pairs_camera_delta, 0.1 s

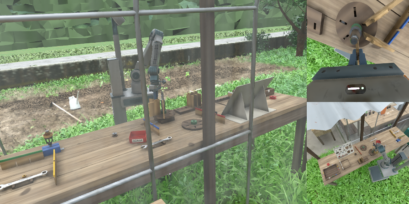R 21 -23 1760, 8 95 29, -51 29 -81, 7. Base. Camera 1464, -9 -95 -29

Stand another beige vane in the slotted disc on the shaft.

position x=+0 y=+0 z=+0 rotation rx=+0.1 ry=+0.0 rz=+0.1 grip=+21 | base forward=+0 left=+0 turn_left=+0.0
